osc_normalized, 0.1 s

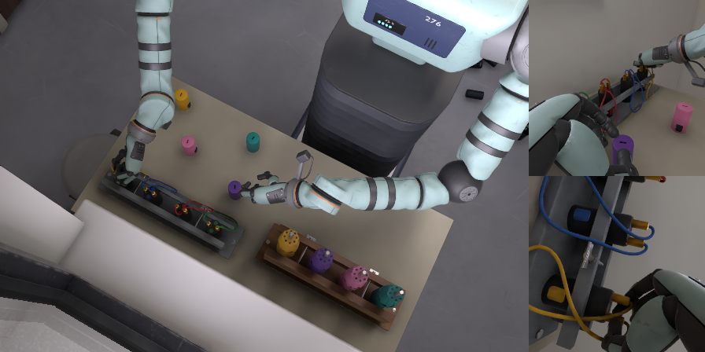R 587 -452 85, 55 -59 -59, 78 62 9, 0, tips 13 33 89, 15 49 92, 6 38 53. L 450 -155 110, -35 -61 -71, -87 50 0, 8, tips 15 -25 90, 15 -54 91, 5 -36 62. Base. Camera 754 12 1312, -26 -12 -96, -48 88 2

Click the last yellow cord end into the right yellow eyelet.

[0.003, 0.003, 0.016, 0.014, 0.001, 0.005, 0.99, 0.000, 0.000, 0.000, 0.000, 0.000, 0.000, 0.000, 0.000, 0.000, 0.000, 0.000, 0.000, 0.000, 0.000, 0.000, 0.79, 0.000, 0.000, 0.000, 0.000, 0.000, 0.000, 0.000, 0.000, 0.000, 0.000, 0.000, 0.000]
